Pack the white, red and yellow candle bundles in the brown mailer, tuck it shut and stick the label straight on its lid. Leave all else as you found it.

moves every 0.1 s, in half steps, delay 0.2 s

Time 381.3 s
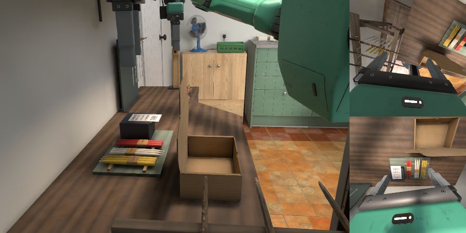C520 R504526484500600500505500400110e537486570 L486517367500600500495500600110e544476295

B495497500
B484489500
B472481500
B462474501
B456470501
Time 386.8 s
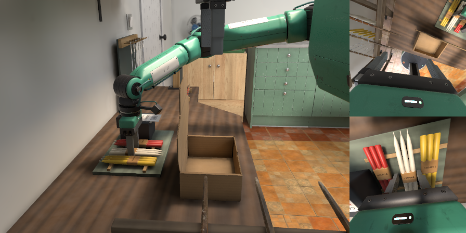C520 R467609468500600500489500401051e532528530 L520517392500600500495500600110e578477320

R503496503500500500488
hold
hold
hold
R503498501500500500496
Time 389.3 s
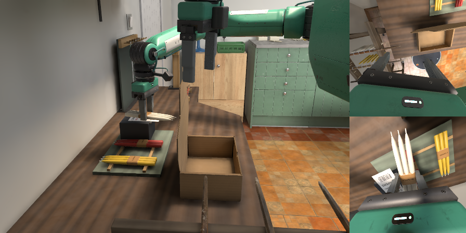C520 R482581494499600500457500410042e541511563 L513531389497600506553496585094e577486317

R571490582499530498500 L489524496502534504500
R585496560501534497500 L489526496503536503496
R594498532501536497500 L489526496503536503500
R598496499500536500500 L489528494503534503496
R597494471500536500500 L489528494504534505500e496514500
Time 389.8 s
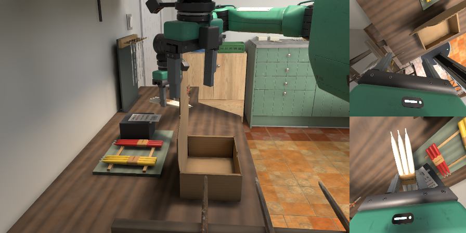C520 R503580510499600500431500428042e555508584 L510538388498599510578496562082e576492316

R589492450501538497500 L489526494504536505496
R583494437501538497500 L489526494502536504500
R572498427500536500500e471496465 L490528493502536504496
R559502422498538501500e461498454 L489526494503536503500e493516503
R549504416499538498500e452502438 L490526493503534503496
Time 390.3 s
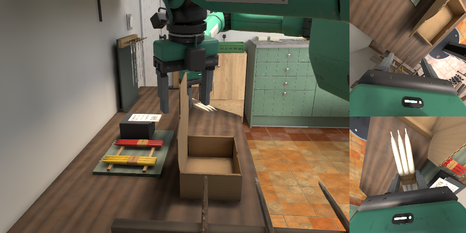C520 R525579495499600501410500456042e554507583 L506547386498599514595497532074e576498316

R540508411499538498500e449508431 L489524496502534504500
R531514409500538500500e448516420 L491530495503536503496
R522512409498536501500e453516416 L489524496503536503500
R518516406498536501500 L491522495502530504496
R515516409500536500500 L495518498502526504500
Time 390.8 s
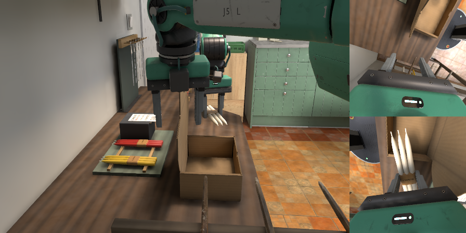C520 R534582472500600501401500487042e541509564 L503553385501599516600499502066e574501316

R511512424500530500500 L497508499501516502496
R508510446498522501500
R504504474498512501500 L502498504500500500496
L503496505
L503496505500500500496
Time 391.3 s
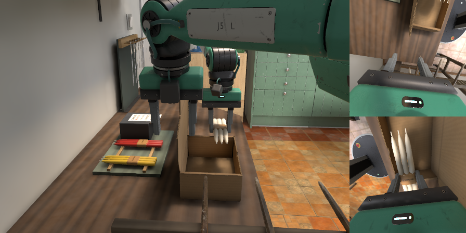C520 R536586454500600500401500511042e534513546 L502556384502599517599500489054e574503316

hold
R503498501 L503498501500500500496
hold
L503498503500498500496
hold
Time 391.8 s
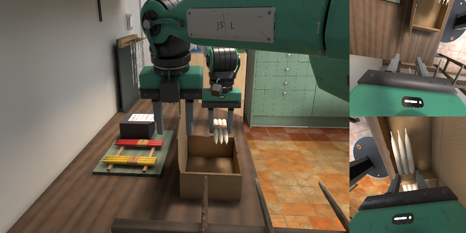C520 R536586455500600500401500511042e534513546 L502556384502598517599500489042e574503316

L503498503500500500496
hold
L503498501500500500496
hold
L501498502499500503496
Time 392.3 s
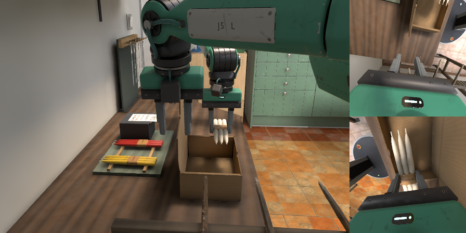C520 R536586455500600500401500511042e534513546 L502556384502598517599500490034e574503316

L502498504
L503498503500500500496
R499500498
R491510484
R479522470
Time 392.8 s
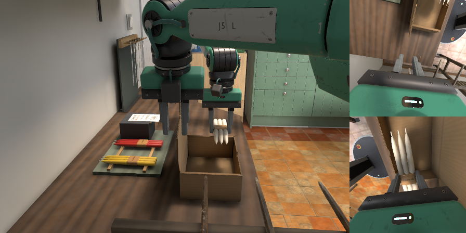C520 R536586454500600500401500511042e534513546 L502557385502598517599500490026e574503316

R470536454501502502500
R467548447
R476564463498502501500 L501498502500500500497
R488576484
R497572497e502536486
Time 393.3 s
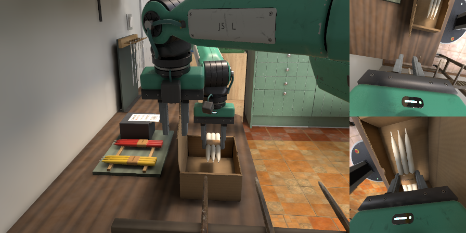C520 R529597443500600501401500512042e532521534 L502557384502598517599500490023e574503316

R501560502
R503544501
R503530501
R503514501
R502502504501500502511
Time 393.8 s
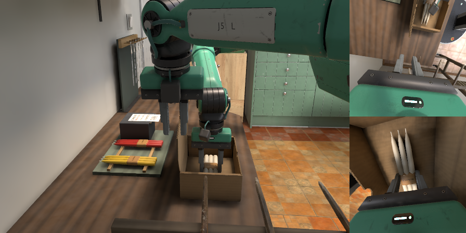C520 R528613442500600500401500513042e533529531 L502557385502598517599500490023e574503316

hold
R503498501
hold
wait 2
R502472504
R503444507500498500500
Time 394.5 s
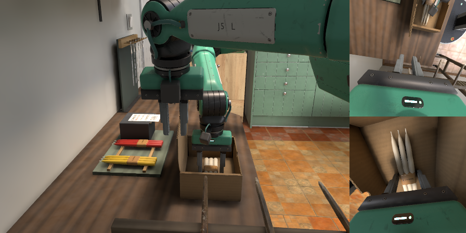C520 R528613442499600501401499513053e533529531 L502557385502598517599500490023e574503316

R511430528500488500500
R518426553500480500500
R522428571499472498500
R525436583499468498500
R524442590500464500500
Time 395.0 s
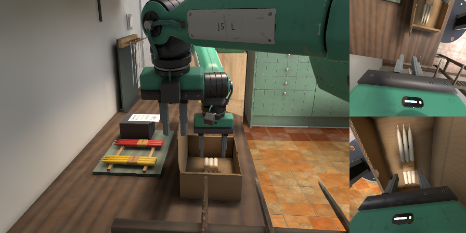C520 R530598450499600500400499502053e534518543 L502557385502598517599500490023e574503316

R522446591500464500500
R516450592500464500500
R509456595502462499500e546464591
R498462596502462499500
R484470593502464499505
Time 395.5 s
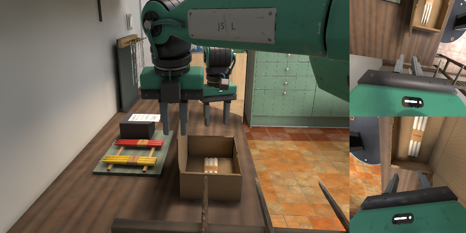C520 R535582477499600500407499465053e544508568 L502557385502598517599500490023e574503316

R461482588502464499500 L503498501
R442492580500462500500
R422502560500464500500
R409510537502464499503
R404512511502464499500e476502471
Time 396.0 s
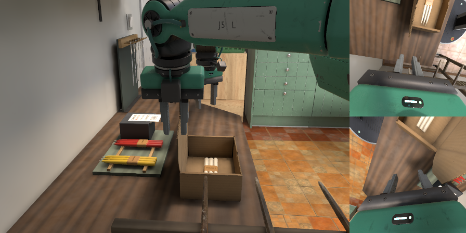C520 R522578499499600500424499435058e556506585 L502556385502598517599500490023e574502316

R407512490501464502500e462504451 Le498502501
R410512473501462502500e457508445
R413512465501462502500
R416516461501462502500
R416518461498462501500
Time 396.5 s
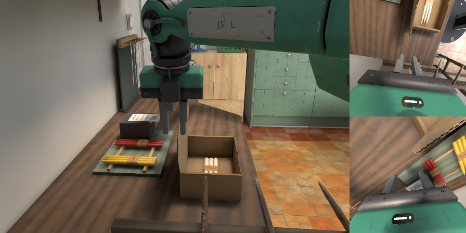C520 R496581496500600500452500413061e547507573 L502557385502599517599500490023e574503316

R417522463498464501500
R421524466501464502500
R435520473501470502500
R453516480499478503500
R477508489499488503500
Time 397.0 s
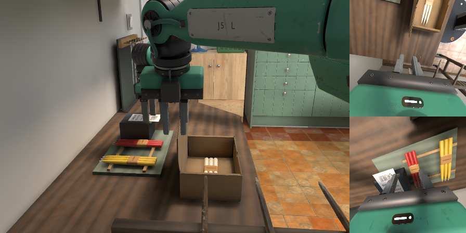C520 R474587487501600500483500401061e537513554 L502556385502598517599500490023e574503316

hold
R503498501
hold
R500504500500500500490
R500524496500502500500
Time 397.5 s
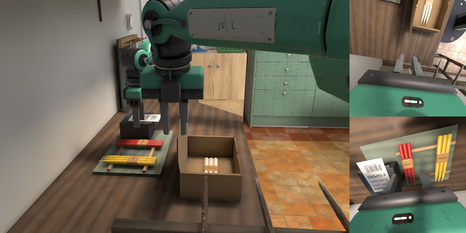C520 R471588485500600500488500401061e536514551 L502556385502598517599500490023e574503316

R499550494
R501570497
R502576499e498538477
R503564503
R503544503
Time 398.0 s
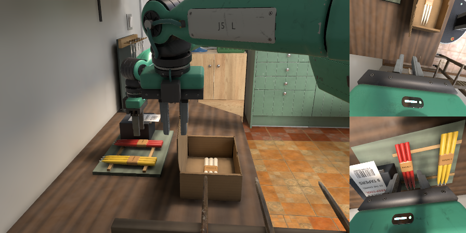C520 R470601484500600500487500401051e535522547 L502556385502598517599500490023e574502316

R503522501
hold
hold
R503498501500500500488
hold
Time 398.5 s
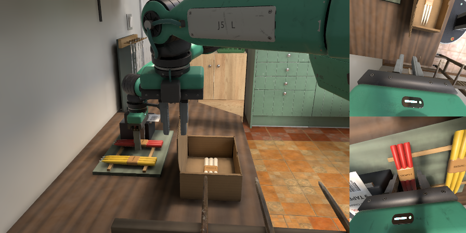C520 R470609484500600500487500401051e535525546 L502556385502598517599500490023e574502316

R503498501
hold
hold
R503498501500500500496
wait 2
R503468501
R503438497500502500500
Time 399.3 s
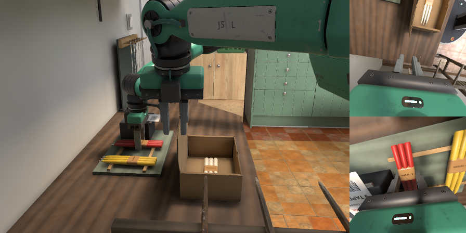C520 R470609484500600500487500401042e535525546 L502556385502598517599500490023e574502316

R510416482500508500500
R519412474500514500500
R530420493500522500500
R540438525500528500500
R545454561500528500500
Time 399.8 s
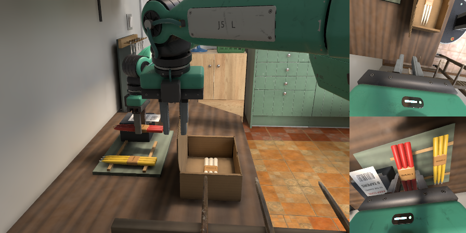C520 R474589481500600501477500403042e535514550 L502556384502598517599500490023e574502316

R549464583500526500500
R553472590499526498500
R558476588499528498500e550480585
R570478576500530500500
R580482560500532500500
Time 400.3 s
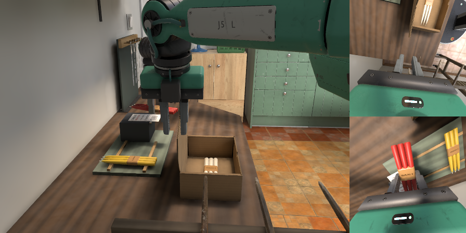C520 R489579503499600500450500414042e546507573 L502556385502598517599500490023e574502316

R589486530499536498500
R593490501499536498500
R591494473502536499500
R589496455502538499500e496494495
R583500437499536498500e482494480
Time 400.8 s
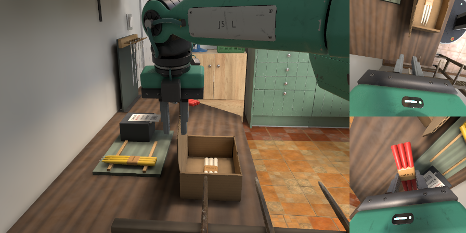C520 R513577506499600501424500435042e557505587 L502556385502598517599500490023e574502316

R577504427497536499500
R567506421500536500500
R554506416500536500500
R543508412499538498500
R533510410499538498500e450508424
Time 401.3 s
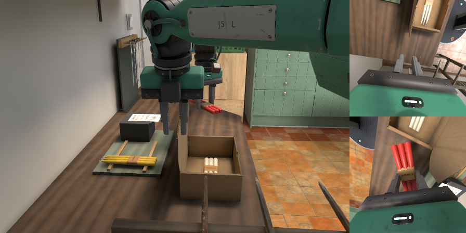C520 R530578487499600501408500462042e549506577 L502556385502598517599500490023e574502316

R522512409498536501500e452504414
R514514406499536503500e455514406
R508512404500536500500e459520407
R504510408500536500500e465518410
R501512427498530501500e477514427
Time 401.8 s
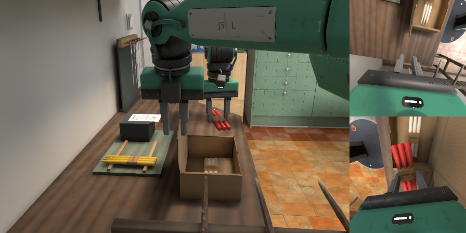C520 R536582459500600501400500500042e536509552 L502556385502598517599500490023e574502316

R501510449498520501500
R500502476498510501500
R502498495
R503498501
hold
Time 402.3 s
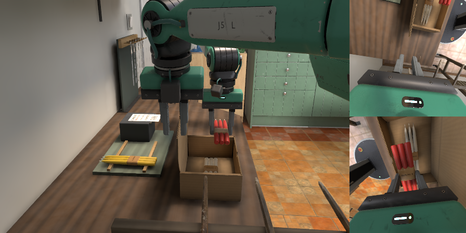C520 R536584449500600500401500513042e533511540 L502556385502598517599500490023e574502316

hold
hold
R486514484
R470532463500502500500
R462552451
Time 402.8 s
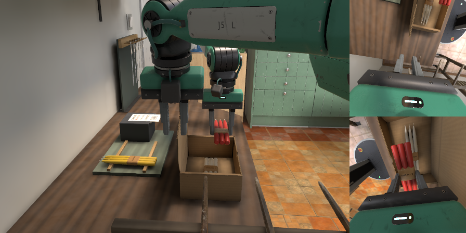C520 R535586447500600500401500513042e532512538 L502556385502598517599500490023e574502316

R462566451500502500500
R478576471
R494576492
R502558504
R502538504
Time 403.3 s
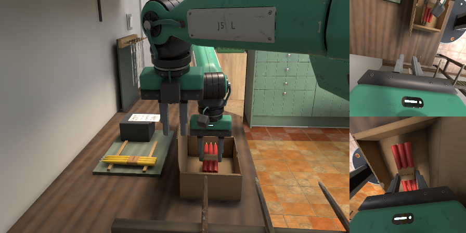C520 R527606437501600501401500514042e532523527 L502557385502598517599500490023e574502316

R501518502
R501504502501500502511
hold
hold
hold
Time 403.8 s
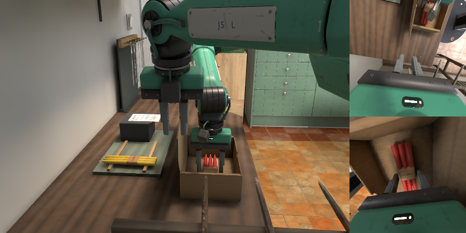C520 R527609437500600501401499514053e532526526 L502556385502598517599500490023e574502316

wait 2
R503478501
R503456505
R508452523500494500500
R516458543499488498500
R522454567499482498500
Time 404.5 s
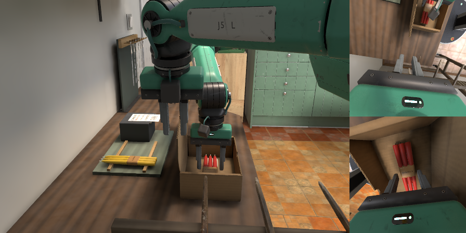C520 R527603439500600501401499512053e532522529 L502557384502598517599500490023e574502316

R526448585500476500500
R525446592500474500500e519454590
R523448593500474500500
R519450595500472500500
R516452596500472500500
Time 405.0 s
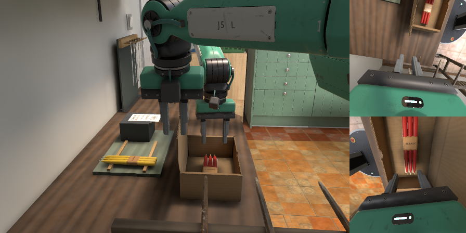C520 R533589461499600500400499491053e536512552 L502556385502598517599500490023e574502316

R508454600502470499500
R498458600502470499500
R476468597502468499500
R456478591499466498504e551482569
R433492575500468500500e534492541
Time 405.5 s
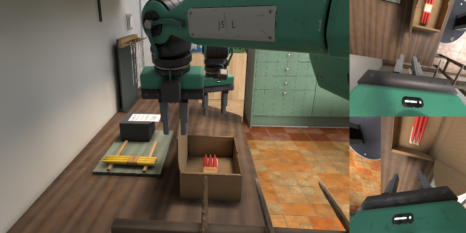C520 R532578488499600500407500463053e550505578 L502556385502598517599500490023e574502316

R415506555502468499500e510504513
R404514531502468499500e491510489
R397514510501470502500
R399514491501468502500
R400508473501466502504
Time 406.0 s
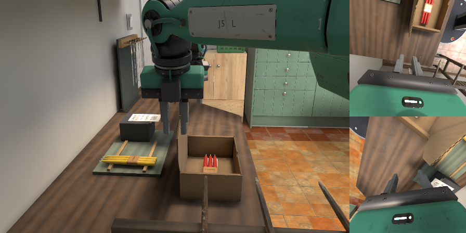C520 R512579501500600500421500439057e552505581 L502557385502599517599500490023e574503316

R408510454501464502500
R414510438501464502500
R425512424501464502500
R437510415499464503500e453514398
R445512409498464501500e459512391
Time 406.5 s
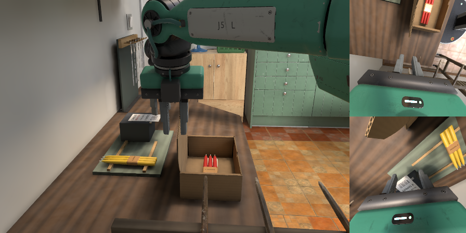C520 R485582490501600501445501417061e539509560 L502556385502599517599500490023e574503316

R451514404500466500500e464520384 Le494500505
R457514401501468502500
R460512404499470503500
R470510421499474503500
R481508440499480503500
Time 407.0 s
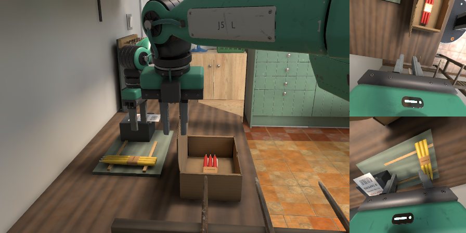C520 R471585464501600501474501403061e531514531 L502557385502598517599500490023e574502316

R494504468
R500500491
hold
R503498501500500500500
hold
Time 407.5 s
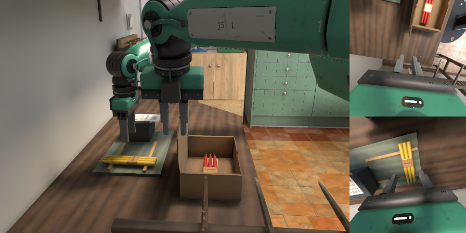C520 R467587454500600500485500401061e531516521 L502556385502598517599500490023e574502316

hold
R503526501500500500495
R504554500
R504576500
R504580500
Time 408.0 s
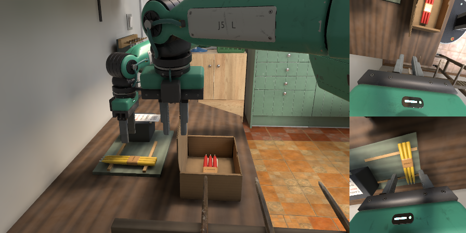C520 R467591453500600500485500401056e531519519 L502556385502598517599500490023e574502316

R504568500
R504544500
R503520503
hold
hold
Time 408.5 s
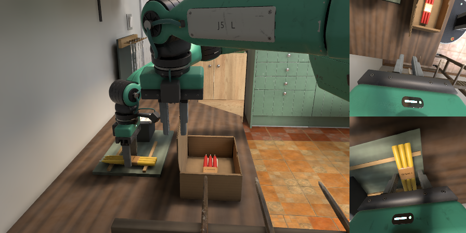C520 R467609453500600500485500401056e532528516 L502556385502598517599500490023e574502316

R501496502501498502483
hold
R503498501498500501500
hold
R503498503
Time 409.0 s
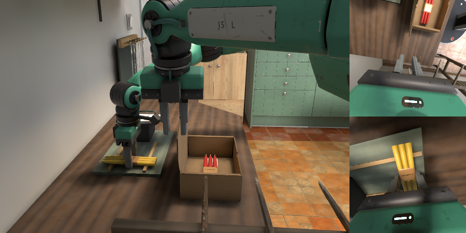C520 R467609453500600500486500401042e532528516 L502556385502598517599500490023e574502316

R503498503500500500496
hold
hold
R503476501
R503456505500502500500
R511452524500506500500
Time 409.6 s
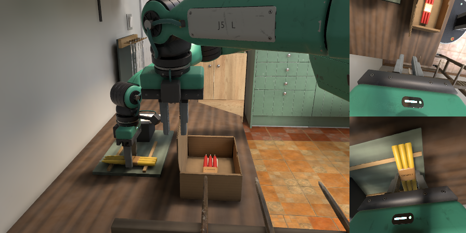C520 R467607453500600500486500401042e532527517 L502557385502598517599500490023e574502316

R518456544500512500500
R526452567499520498500
R534448583499524498500
R537448591500524500500
R538450593500526500500
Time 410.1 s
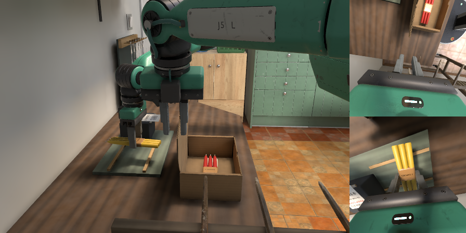C520 R473593469499600500470500405042e532518536 L502556385502598517599500490023e574502316

R540454592499526498500e526466589
R541456593499524498500
R543462594500524500500
R550468594502524499500
R557476590501524497500
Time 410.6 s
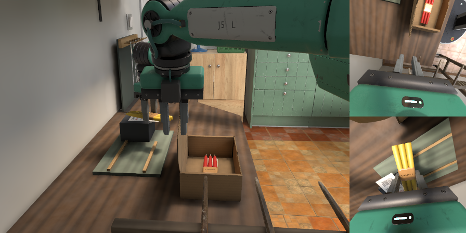C520 R483582492499600500451499413042e541508564 L502556385502598517599500490023e574502316

R566484582499526498500
R582492559500530500500
R596494533500532500500e548490557
R601492495501534497500
R598490464501534497500
